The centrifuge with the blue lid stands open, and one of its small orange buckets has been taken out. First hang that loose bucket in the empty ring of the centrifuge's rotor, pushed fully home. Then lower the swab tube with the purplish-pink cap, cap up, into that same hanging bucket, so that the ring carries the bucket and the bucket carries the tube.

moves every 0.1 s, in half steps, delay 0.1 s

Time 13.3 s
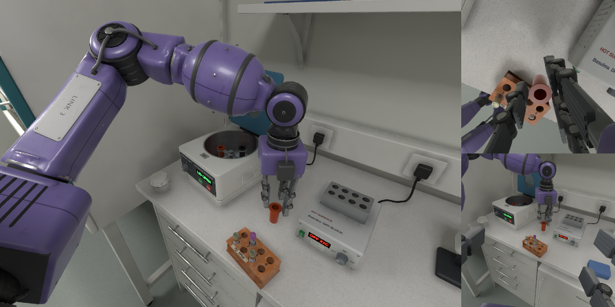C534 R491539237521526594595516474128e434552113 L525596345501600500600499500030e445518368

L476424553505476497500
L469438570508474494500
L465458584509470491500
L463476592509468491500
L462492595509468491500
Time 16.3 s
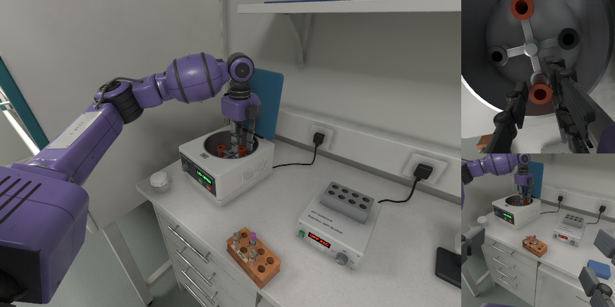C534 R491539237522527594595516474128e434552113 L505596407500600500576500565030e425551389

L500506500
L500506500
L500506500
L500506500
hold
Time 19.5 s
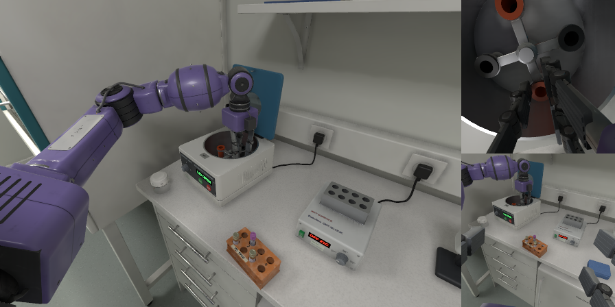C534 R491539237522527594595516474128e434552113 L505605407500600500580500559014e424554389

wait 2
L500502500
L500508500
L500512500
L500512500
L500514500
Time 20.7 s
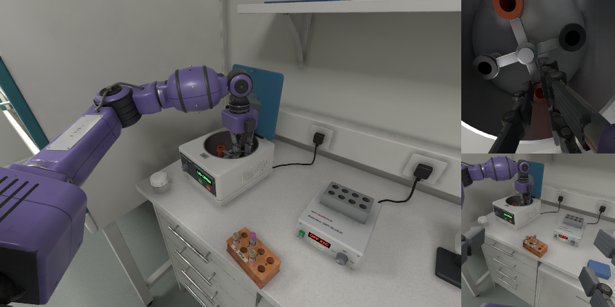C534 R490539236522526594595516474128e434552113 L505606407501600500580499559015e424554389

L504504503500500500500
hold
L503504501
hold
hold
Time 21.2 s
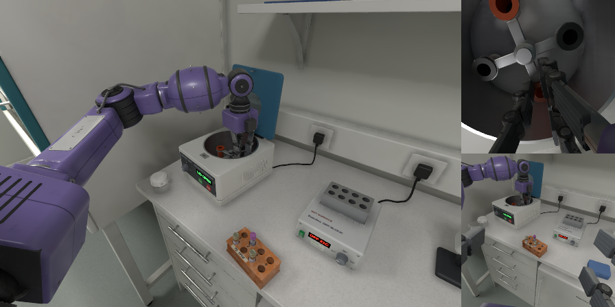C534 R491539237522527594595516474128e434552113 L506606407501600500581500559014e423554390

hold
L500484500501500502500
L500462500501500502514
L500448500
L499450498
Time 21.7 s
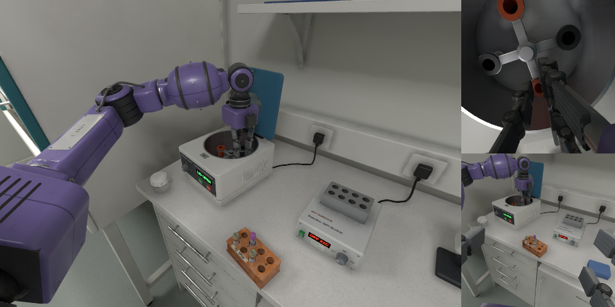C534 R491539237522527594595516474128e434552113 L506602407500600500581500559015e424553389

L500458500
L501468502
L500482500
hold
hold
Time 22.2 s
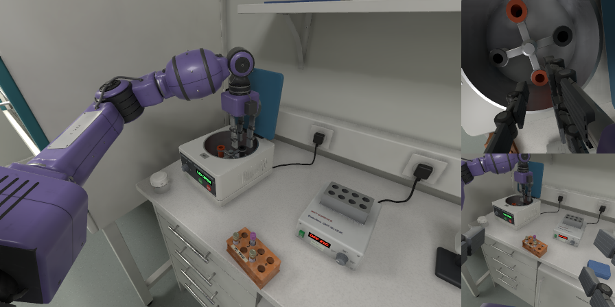C534 R491539237522527594595516474128e434552113 L505592407500600500581500559029e425550388

hold
L499482498506500494500
L500462491512498489500
L497456468512494485500
L496460441511490483500
L497476418505486484500
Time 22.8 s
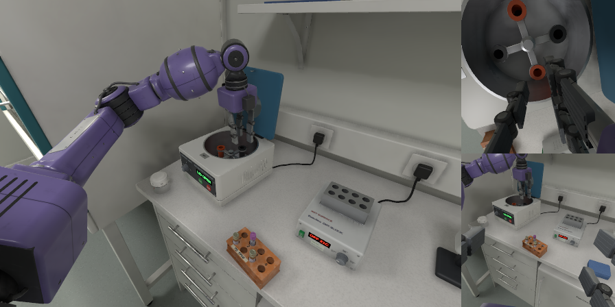C534 R491539237522527594595516474128e434552113 L505587405506600506580492560029e423556390

L499494403500484487500
L498502397496484488500
L497504395494484489500e494506501
L497504395493484490500e496494500
L499506396493484490500
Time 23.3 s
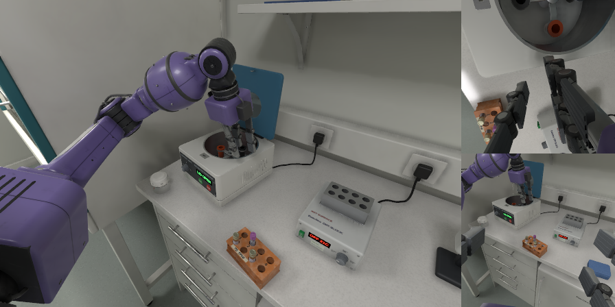C534 R491539237521527594595516474128e434552113 L504583378520597511567478571029e420563391

L499510396493484490500
L498518397493486490500
L499530401494490492500
L500542405494494494500
L499550412496496497500
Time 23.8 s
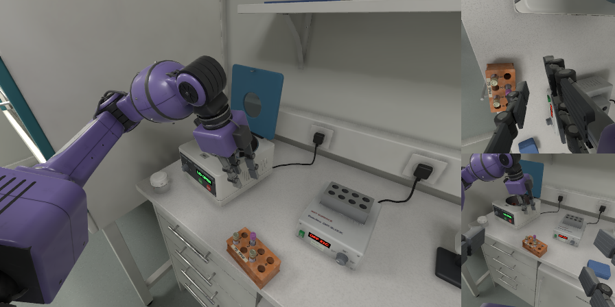C534 R491539237522527594595516474128e434552113 L503586350528595511554475581029e422557390

L498552424
L499546442
L498538458496500500500
L499522476
hold
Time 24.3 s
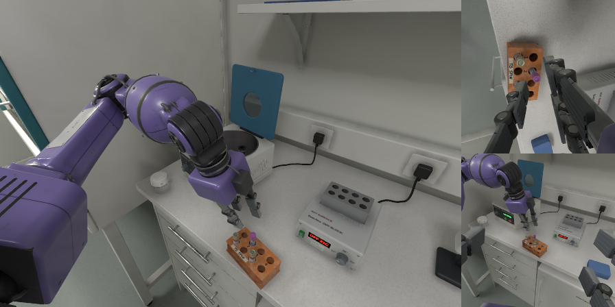C534 R491539237522527594595516474128e434552113 L503599332530595510552475582029e427546387

hold
hold
L504506503498500505496
L506512503496500514500
L510516506494500519500
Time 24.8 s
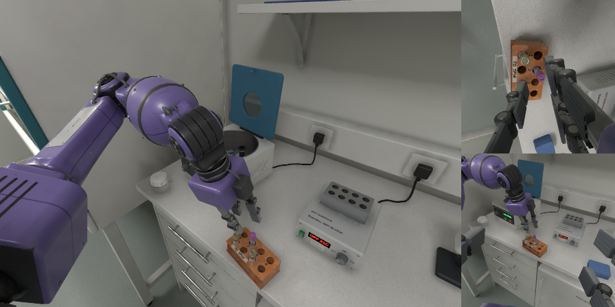C534 R491539237522527594595516474128e434552113 L503600331528596509552477582029e428544387

L513520507493500522500
L513522507493500524500
L513522507491500525500
L512528505492500520500
L509534504496500514500
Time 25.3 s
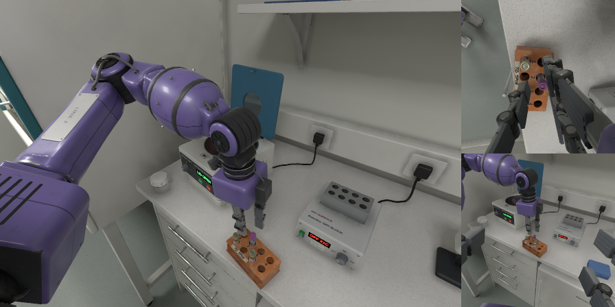C534 R491539237522527594595516474128e434552113 L506605333507600502555495583025e435532380

L504532503
L501524502498500501500
L498512501
L498504501500500500500
hold
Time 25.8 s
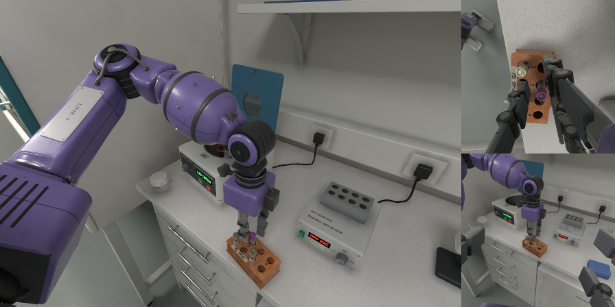C534 R491539237522527594595516474128e434552113 L507613333500600500555500583025e439529377

hold
L503498501
L505498502500500500485
hold
hold
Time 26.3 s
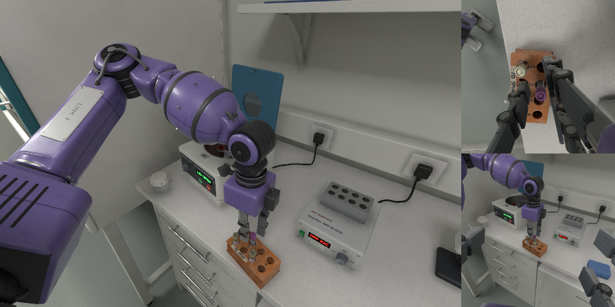C534 R491539237522527594595516474128e434552113 L508612333500600500555500583025e439528377

hold
hold
hold
hold
hold
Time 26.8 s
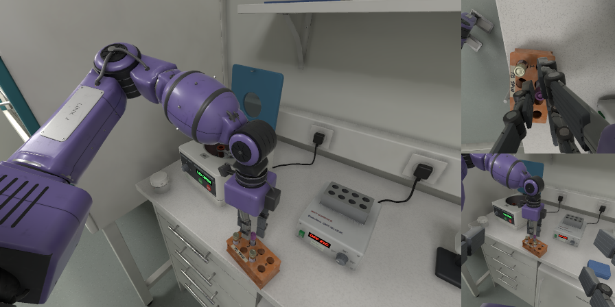C534 R491539237522527594595516474128e434552113 L508612333500600500555500583012e439528377

L500484500500500500497
L500464500500498500500
L500442500500496500500
L499426498500496500500
L500410500500496500500
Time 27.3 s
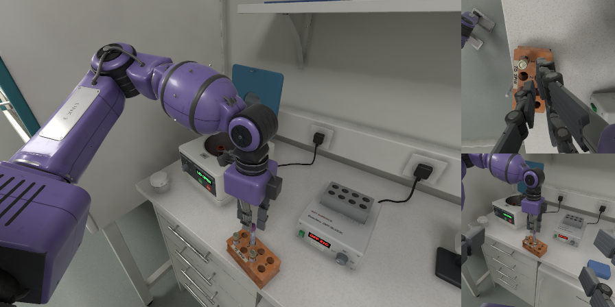C534 R491539237521527594595516474128e434552113 L508603333500600500554500584009e437528377

L499418503501496502500
L499456503
hold
L500502500500500500500
L500502500
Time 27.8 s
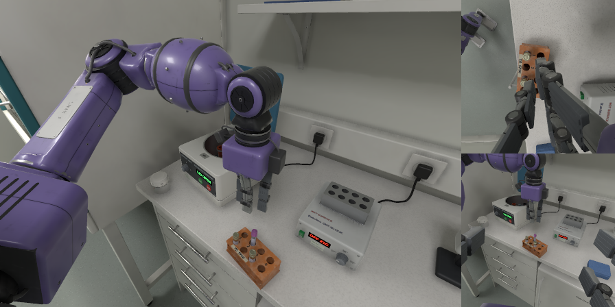C534 R491539237522527594595516474128e434552113 L508589334500600500552500585009e436526377

L500500500500500500520
L500516500502500499500
L500542500506500494500
L501554502508500494500
L501550502506500494500
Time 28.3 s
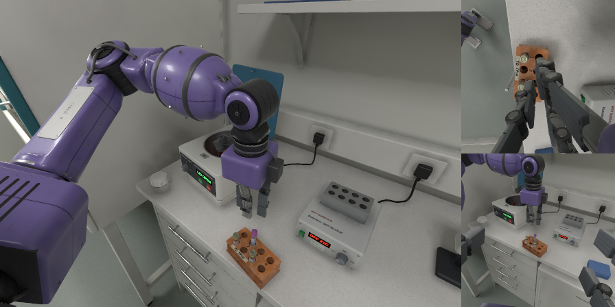C534 R491539237522527594595516474128e434552113 L508595334502600503552496585011e436527377

L500536500504500495500
hold
hold
hold
hold
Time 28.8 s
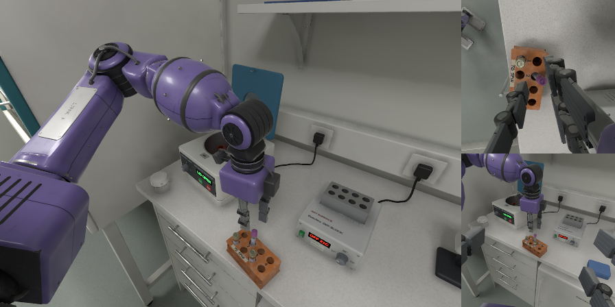C534 R491539237522527594595516474128e434552113 L508601334505600506552493585029e436528378

L502506504493498504496
L504512507484498508500
L503518510477498512500
L504522512472496515500
L506526511473494512500
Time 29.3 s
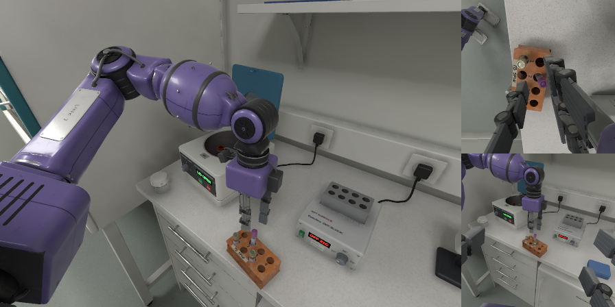C534 R491539237522527594595516474128e434552113 L509604335497600492550508586025e436530379

L504530507478496509500
L500532500488498507500
L499530494
L497518495500500500500
hold
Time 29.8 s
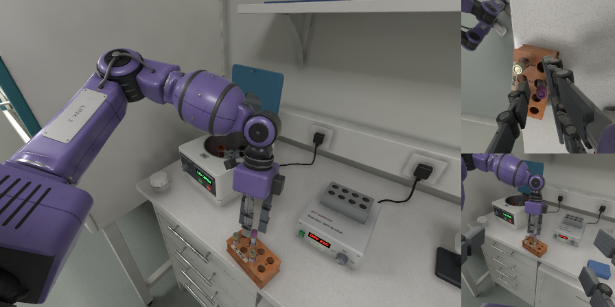C534 R491539237522527594595516474128e434552113 L509612336491597478547523585025e438531379

hold
hold
L501500502
L502500504500500500485
hold
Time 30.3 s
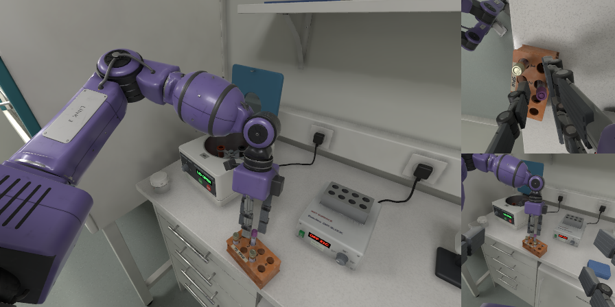C534 R491539237522527594595516474128e434552113 L509613336491597478547523585025e438531379

hold
hold
hold
hold
hold
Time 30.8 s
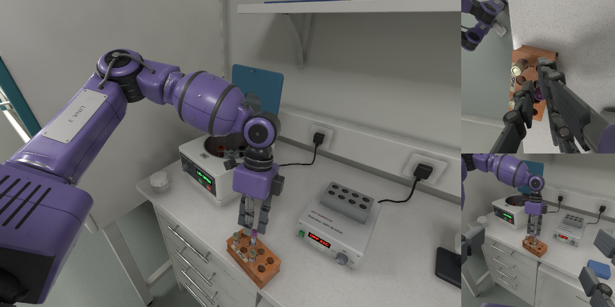C534 R491539237522527594595516474128e434552113 L509613336491597478547523585012e438531379

hold
L502484504500500500497
L504466507
L506448511
L505432513502500499500
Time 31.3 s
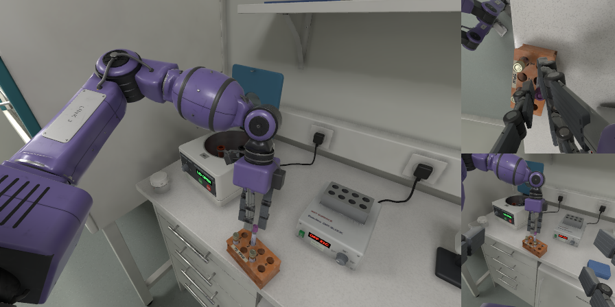C534 R491539237522527594595516474128e434552113 L510608338491597478547523585012e437531379

L504416512510498497500
L503406510518494495500
L499404514521490493500
L494408528523488492500
L490420550522484491500
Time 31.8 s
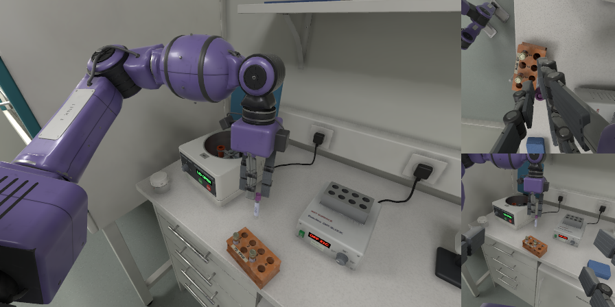C534 R491539237521526594595516474128e434552113 L510586341496599489544512589012e434529379

L487436570521480489500
L485458587519478490500
L484478594515478490500
L483492600512478489500
L482500602512476489500
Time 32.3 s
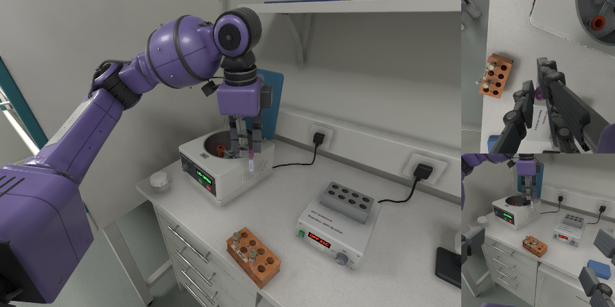C534 R491539237521526594595516474128e434552113 L506570363508599507525491596012e429539385

L483504600511476490500e481568519
L483504600510478488500e473546512
L481506601510478488500e469538510
L483510597507478492500e472526506
L496532582496484502500e480502501
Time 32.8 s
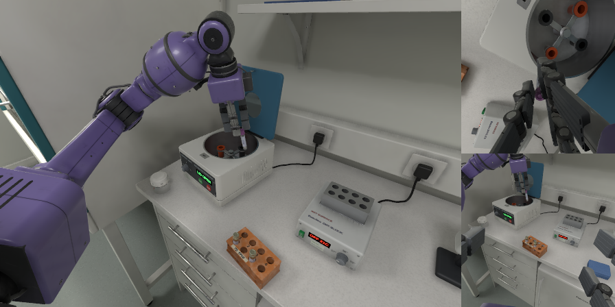C534 R491539237522526594595516474128e434552113 L502571391517597517502482598012e423557390

L506552562486490512500
L512556539482494517500
L514554522483498518500
L509542513485500515500
L505528509489500510500
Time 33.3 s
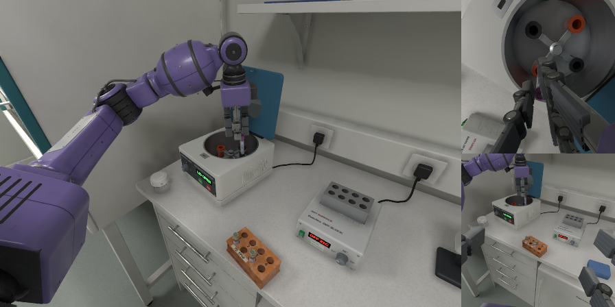C534 R491539237522527594595516474128e434552113 L504584403503600504496496600012e423553389

L503514505
hold
L502500499
hold
hold
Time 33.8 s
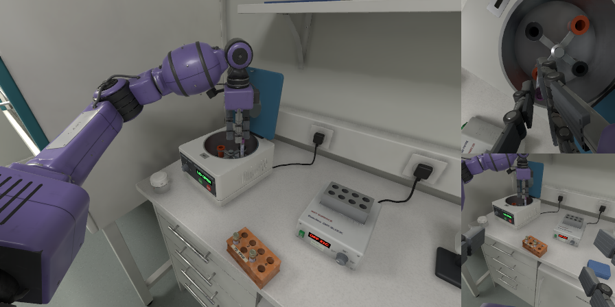C534 R491539237522527594595516474128e434552113 L504586404500600500497500600012e425549388

hold
L500502500
L501508502498500501500
L501512502
L501510502
L500510500
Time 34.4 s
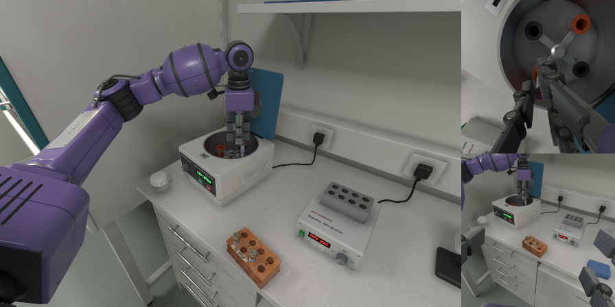C534 R491539237522527594595516474128e434552113 L504588404500600500497500600012e425549388

L500510500
L500508500
L500508500
L500508500
L500506500
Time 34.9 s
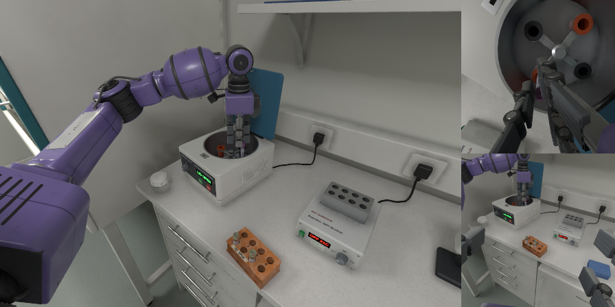C534 R491539237522527594595516474128e434552113 L504591404500600500497500600012e425550388

hold
hold
hold
L500514500
L500528500
L500536500
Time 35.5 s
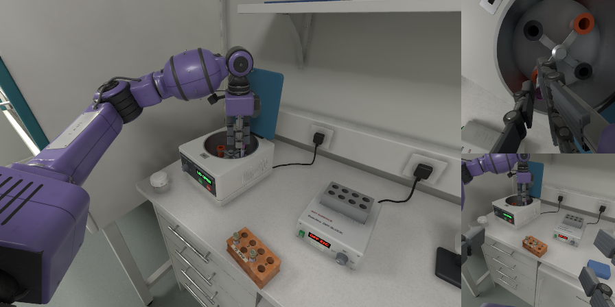C534 R491539237522527594595516474128e434552113 L504592404500600500497500600012e424551389

L500536500
L500528500
L500518500
L500510500
L500504500500500500511
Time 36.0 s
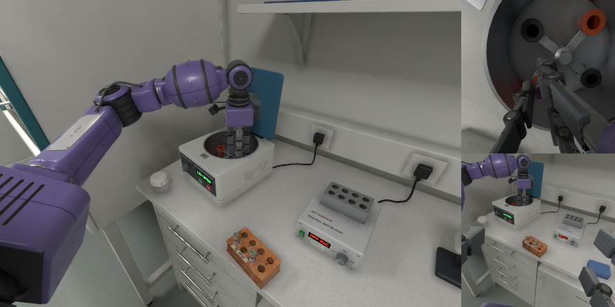C534 R491539237522527594595516474128e434552113 L504600404500600500497500600012e423553389

hold
hold
hold
hold
hold
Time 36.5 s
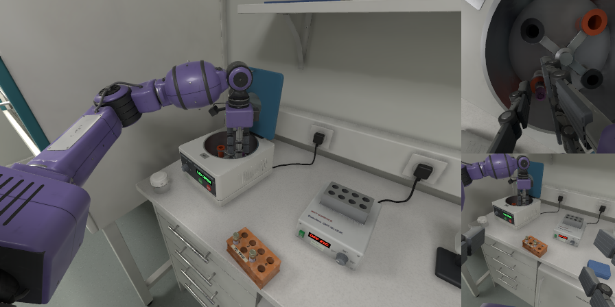C534 R491539237522527594595516474128e434552113 L504601404500600500497500600024e423554389

hold
hold
hold
L500482500503500496500
L500460500506500494500
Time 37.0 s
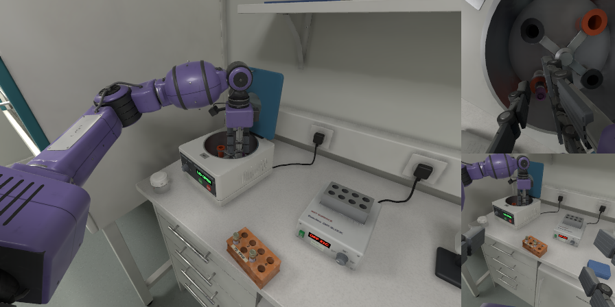C534 R491539237522527594595516474128e434552113 L504601404500600500496500600023e423554389

L499440498508500494500
L499428494511500490500
L499424478515500485500
L499428460519500481527
L497444447519500481500
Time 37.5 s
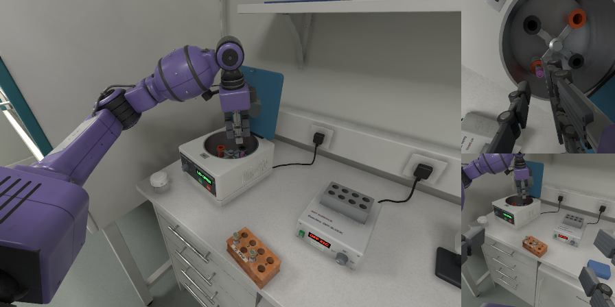C534 R491539237521527594595516474128e434552113 L504582401511599511496489599023e421556390

L498464445517500482500e488512502
L500476453513500486500
L500486466509500491500
L501492481
hold
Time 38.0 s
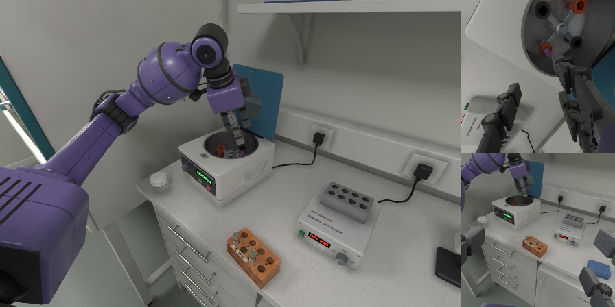C534 R491539237522527594595516474128e434552113 L504574389525594524493477597050e418560391

hold
L500502500500500500500
L500500500
hold
hold
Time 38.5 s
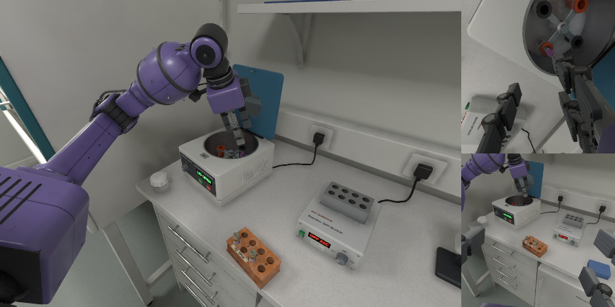C534 R491539237522527594595516474128e434552113 L504574388525594524493477597050e418560391

hold
hold
hold
hold
hold
